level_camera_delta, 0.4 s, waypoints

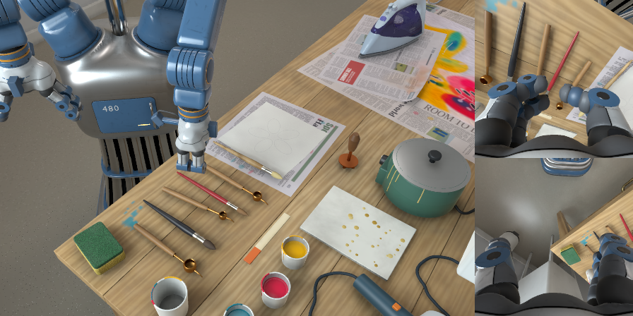R -392 518 632, 0 100 0, 99 0 12, 115, tips 0 -72 116, 15 70 117, -15 70 117. L -86 636 614, -2 100 -7, 20 7 98, 13, tips 0 18 108, 15 -17 109, -15 -17 109. Camera 747, 0 72 70, 100 0 0

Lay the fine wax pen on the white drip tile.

R500500500 L482563465499536500501t500500500i500499500m500499500
